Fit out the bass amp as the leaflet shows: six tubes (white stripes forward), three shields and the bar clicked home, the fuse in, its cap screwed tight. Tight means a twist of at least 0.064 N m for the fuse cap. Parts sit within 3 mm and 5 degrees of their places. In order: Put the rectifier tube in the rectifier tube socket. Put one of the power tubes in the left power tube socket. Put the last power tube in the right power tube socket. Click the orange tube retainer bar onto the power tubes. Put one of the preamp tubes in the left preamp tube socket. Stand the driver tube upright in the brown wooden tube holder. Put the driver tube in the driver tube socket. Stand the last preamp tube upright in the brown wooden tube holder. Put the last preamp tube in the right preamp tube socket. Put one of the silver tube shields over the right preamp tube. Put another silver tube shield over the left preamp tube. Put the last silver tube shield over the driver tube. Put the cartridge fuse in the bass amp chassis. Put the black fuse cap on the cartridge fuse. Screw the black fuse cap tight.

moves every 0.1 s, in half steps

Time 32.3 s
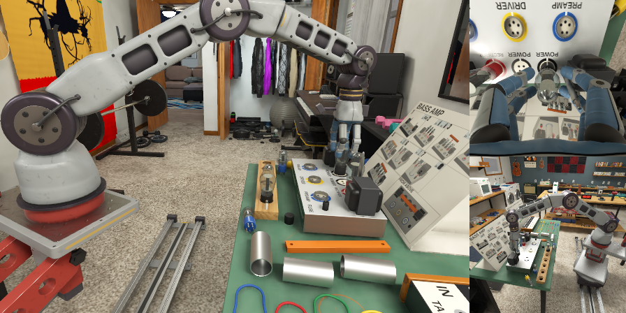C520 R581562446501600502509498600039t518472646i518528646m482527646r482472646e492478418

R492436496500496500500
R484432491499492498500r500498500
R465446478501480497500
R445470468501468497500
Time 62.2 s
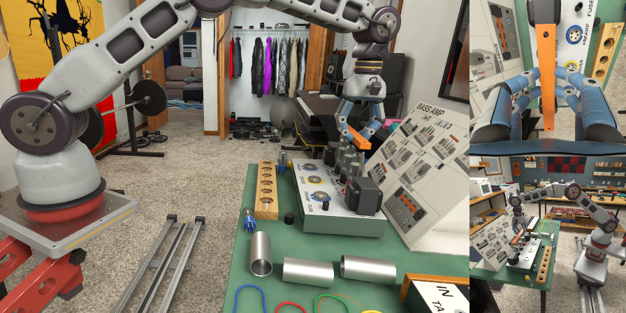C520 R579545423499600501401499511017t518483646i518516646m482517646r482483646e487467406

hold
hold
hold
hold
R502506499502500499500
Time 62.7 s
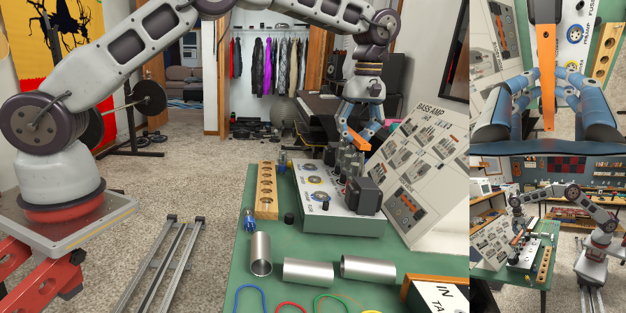C520 R579545423498600500401498510017t518483646i518516646m482517646r482483646e488467406

R501512497
R501516497
R500512500
R500508500
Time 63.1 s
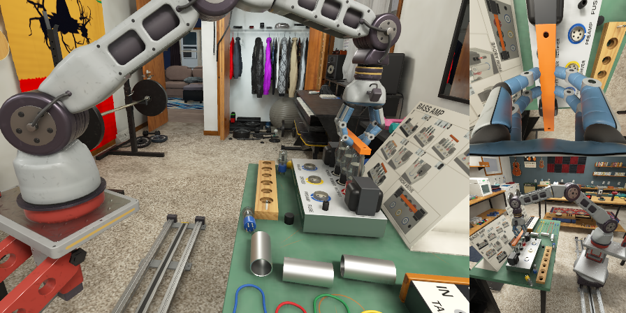C520 R579548423498600501401498510017t518483646i518516646m482517646r482483646e489468406

Ri500463479m500463477r500537479
R500500500
hold
hold
R500506500
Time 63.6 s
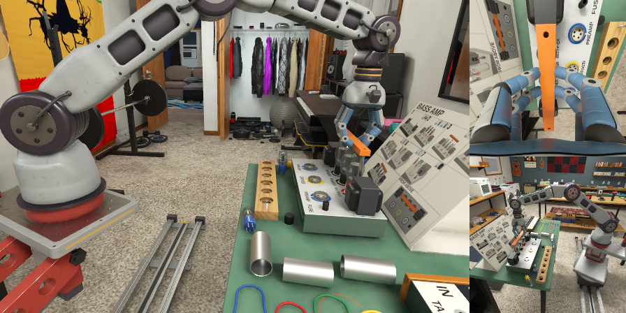C520 R579548423499600501401498510017t518483646i518516646m482516646r482483646e489468406

R500512500
R500520500
R500526500
R498534501
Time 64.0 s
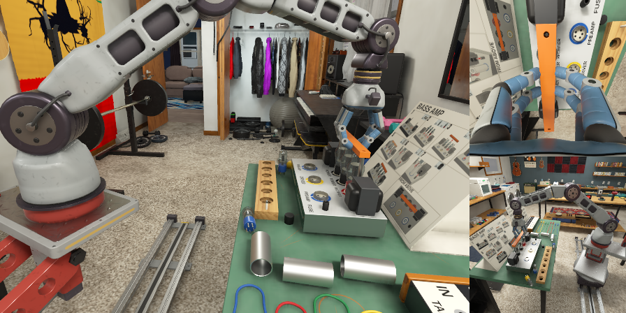C520 R579550423499600501401499510017t518484645i518517646m482517645r482484645e489468406

R498538501i500462478m500464479
R498538501
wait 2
R498536501
R498524501501500502500
R498512501
R500506500
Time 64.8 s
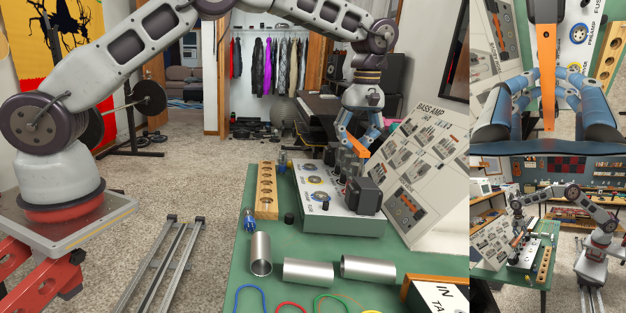C520 R579550423500600501401500510017t518484645i518517645m482517645r482484645e488468406

R500502500t500519492i500471486m500472487r500529486
Rt500507498i500489497m500490497r500511497
Rt500499500i500499500m500499500r500501500
Ri500500499m500500499r500500499
Rt500500499i500500499m500500499r500500499
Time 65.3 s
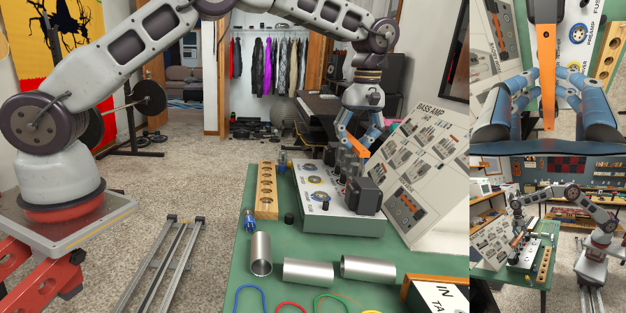C520 R579550423499600501401499510021t518481646i518519646m482519646r482482646e488468406

Rt500500499i500500499m500500499r500500499
Rt500498500i500502500m500502500r500498500
Rt500494500i500506500m500506500r500494500
Rt500492501i500507501m500507501r500492501
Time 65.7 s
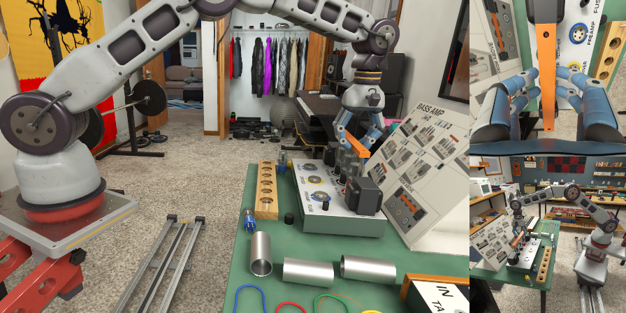C520 R579550423499600501401499510029t518477645i518522646m482523646r482478646e489468406

Rt500495501i500505501m500505501r500495501
R500498500
hold
hold
hold
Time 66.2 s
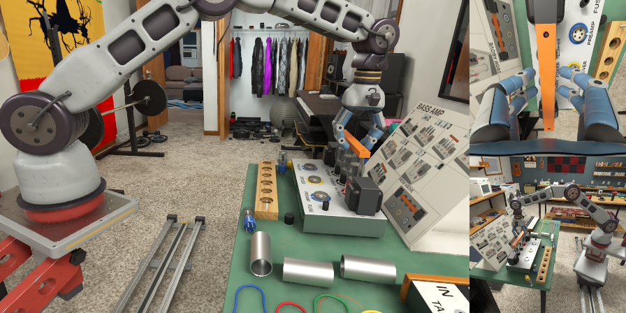C520 R579550423499600501401499510036t518474646i518526647m482526647r482474647e489468406

R499478503500502500500t500499500i500502500m500502500r500499500
R496458512502504499500
R483454542505514496500m500501500
R466472573508526491500r500499500
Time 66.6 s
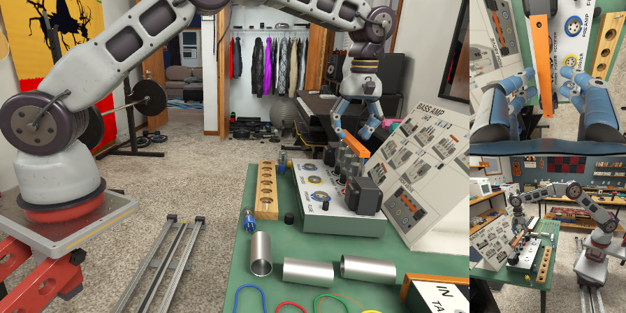C520 R577543429501600504401500517038t518473646i518527647m482527647r482473647e486465406

R453488590509534489500
R447500592511536490500
R445514591513536489500
R441520588513536487500
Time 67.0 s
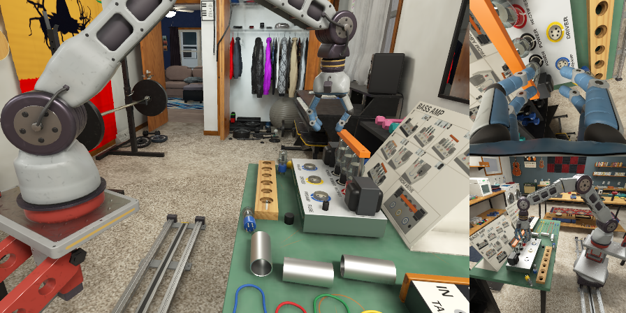C520 R566544447511599510409506541039t518473646i518528647m482527647r482473647e475455412

R439526582511536488500
R441530575511536490500
R443536568513534489500
R446538563513534487500
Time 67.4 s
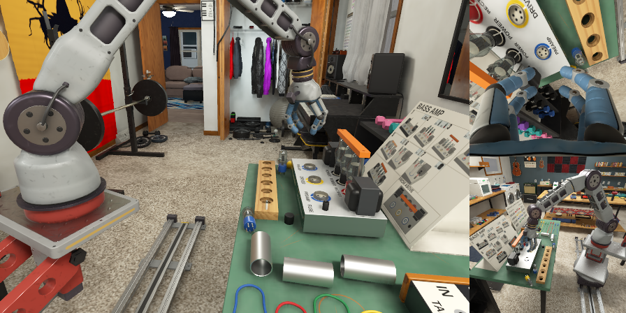C520 R555550462522597514423508563039t518473646i518528647m482527647r482473647e466448418

R450538557513536487500
R452538552511536488500
R458536544511536488500
R461534539511536488500
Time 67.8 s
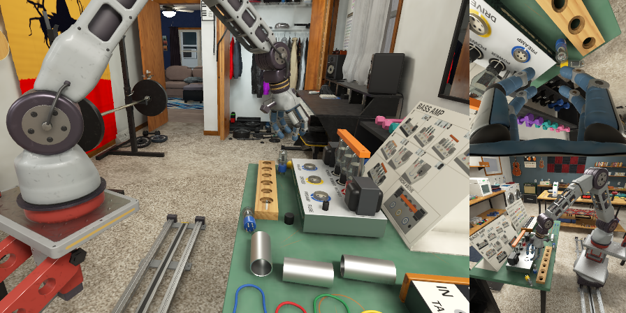C520 R546558473534593514442508581039t518473646i518528647m482527647r482473647e459446423

R468532530513536487500
R475528526513536487500
R482524517513536487500
R489518510513536489500
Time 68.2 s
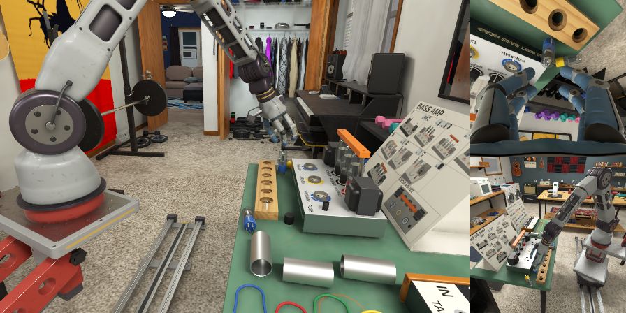C520 R542563477545589512464505593039t518473646i518528647m482527647r482473647e456445427

R494512502511534490500
R501508496511532490500
R505512496508524491500
R508518497504514494500
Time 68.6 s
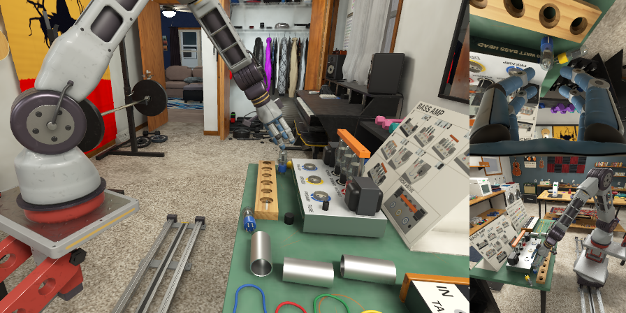C520 R542565477552585509483500599039t518473646i518528647m482527647r482473647e455446429

R506514500501506497500
hold
R500500500
hold
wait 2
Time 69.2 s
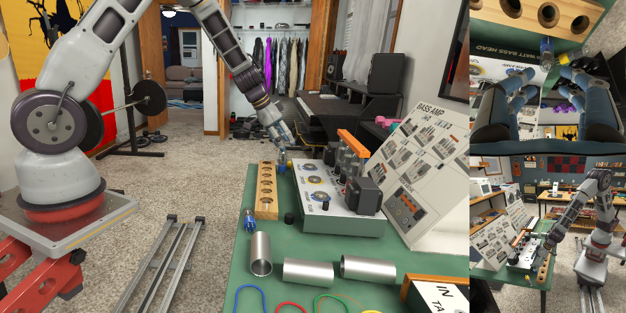C520 R542567477553585508485500599039t518473646i518528647m482527647r482473647e456447430

R502516499502496499500
R504534499502494499500
R508546499503494501500
R511544502
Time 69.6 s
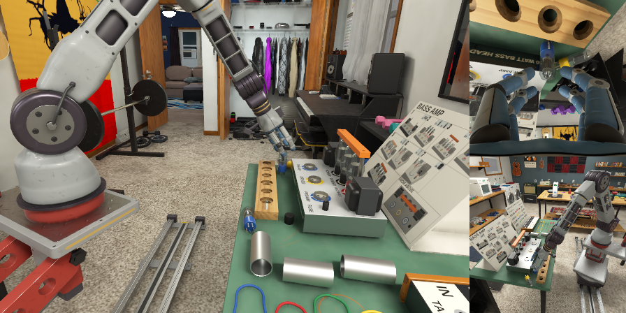C520 R543572477552585511481499598039t518473646i518528647m482527647r482473647e459450432

R511540502
R509532501
R504518501
hold
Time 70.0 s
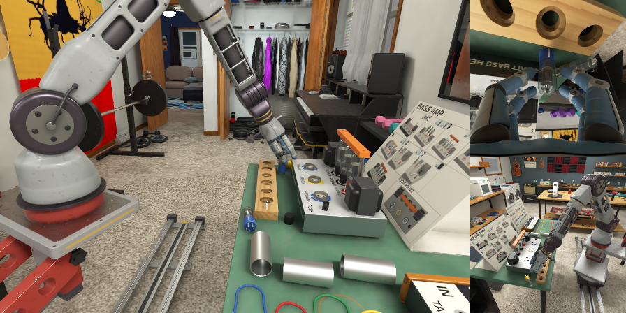C520 R545579477552585511481499598039t518473646i518528647m482527647r482473647e463454434

R500500500
Rt500501500i500498500m500498500r500502500
Rt500504500i500495500m500495500r500505500
Rt500508500i500491500m500492500r500508500
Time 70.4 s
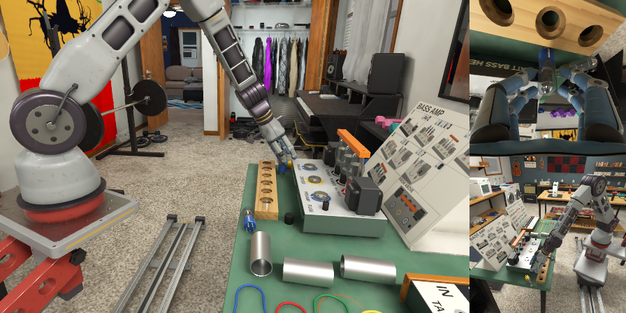C520 R545579477552585511481498598033t518475646i518525647m482524647r482476647e463454434

Rt500510500i500489500m500490500r500510500
Rt500511500i500489500m500489500r500511500
Rt500504498i500492497m500493497r500507497
Rt501515492i500474487m500479489r500520489
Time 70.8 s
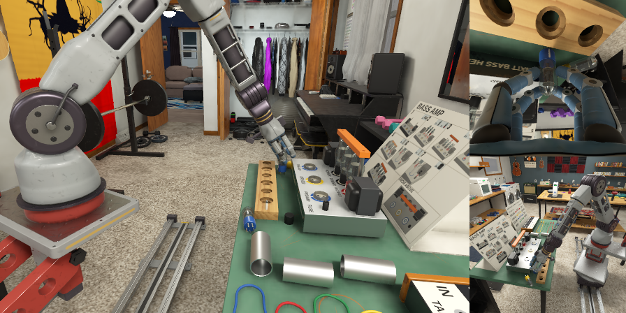C520 R545579477552585511481499598023t518480647i518520647m482512645r482488645e463453434

Rt501525486i500460476m500468480r500531480
R500498500t500529484i500460475m500471481r500529481
R500488500t500531484i500459475m500474484r500527484
R500478500r500526484
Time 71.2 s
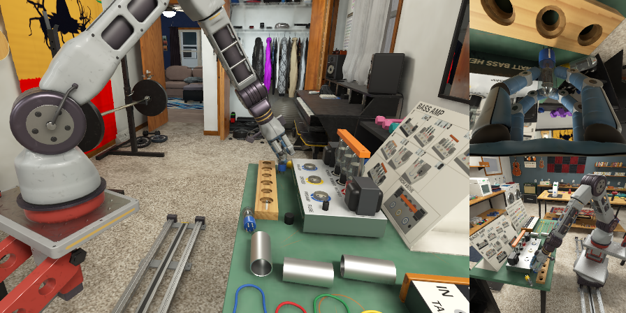C520 R545577477552585511481499598021t519481645i518518646m482505641r482495641e463453433

R500472500
R500476500i500458475m500474483
R500486500
hold
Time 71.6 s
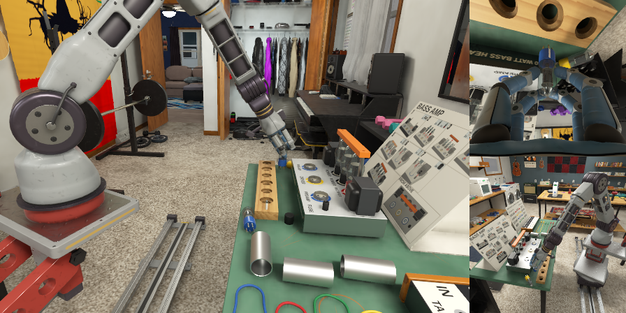C520 R545573477552585511481498598021t519481645i518518646m482505641r482495641e461451432

R500498500
hold
hold
hold
R501484491
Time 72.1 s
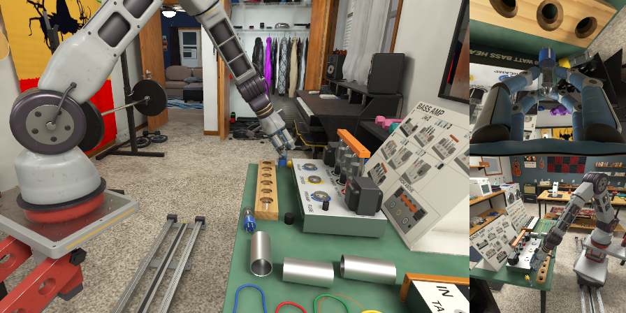C520 R545573477552585511481499598021t519481645i518518646m482505641r482495641e461451432

R504466480499500498500
R514444466
R526440457
R544444451501498497500
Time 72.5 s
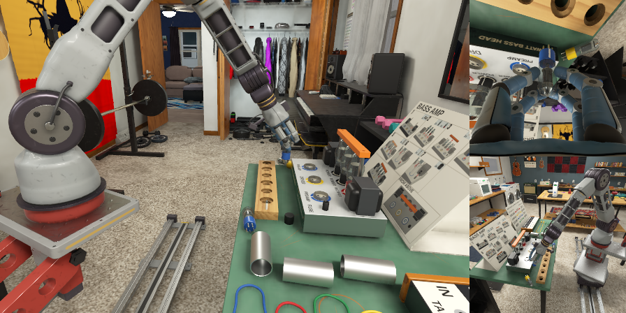C520 R548564471553584511481499598021t519481645i518518646m482505641r482495641e458446426

R561460449
R569480449t499530485i501458475
R565494450499500498500i501458475
R545508464i501458475
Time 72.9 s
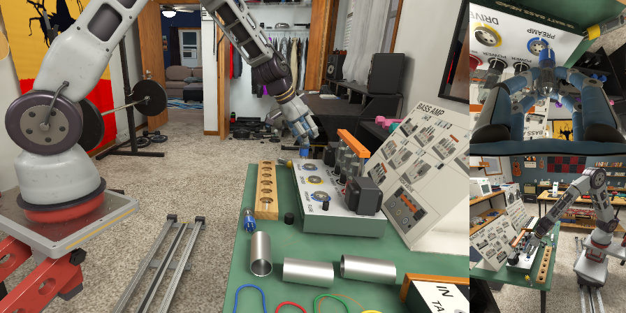C520 R560559461554583512480499598021t518481645i518518646m482505641r482495641e462446420

R524514479i502458475
R510512492i502458475
R505506496499500498500i502458475
Ri502458475
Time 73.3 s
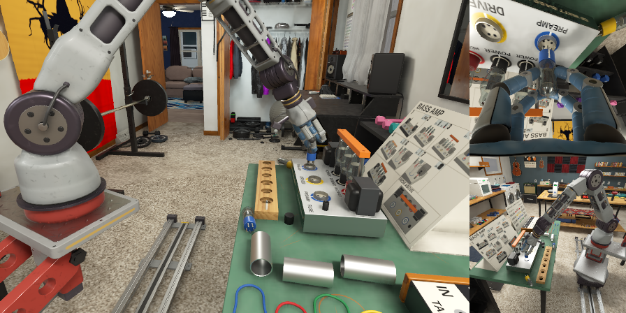C520 R564561458555583512480499598021t518481645i518518646m482505641r482495641e464448419

Ri502458475
Ri502458475
Ri502458475
Ri501458475
Ri501458475
Ri501458475
R500504500501500502500i501458475
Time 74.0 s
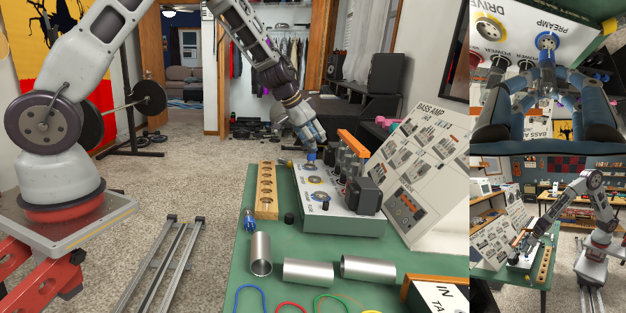C520 R564561458555583512480499598021t518481645i518518646m482505641r482495641e464448419

R498512501i501458475
R500518500501502504500i501458475
R498520501501502504500i501458475
R500518500i501458475
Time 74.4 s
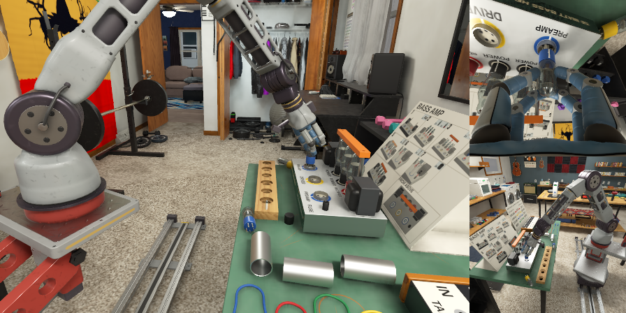C520 R564564458553584512481498598021t518481645i518518646m482505641r482495641e466449420

R498516501i501458475
R500512500i501458475
Ri501458475
Ri501458475
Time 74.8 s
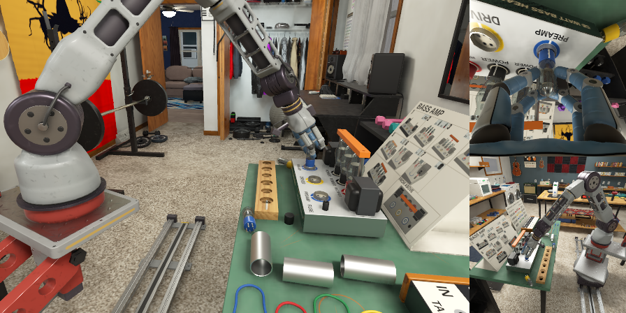C520 R564566458553584512481498598021t518481645i518518646m482505641r482495641e467450420

R500500500i501458475
Ri501458475
Ri501458475
Ri501458475
Ri501458475
Ri501458475
R500502500i501458475
R500508500i501458475
R500514500502500499500i501458475
R502518499i501458475
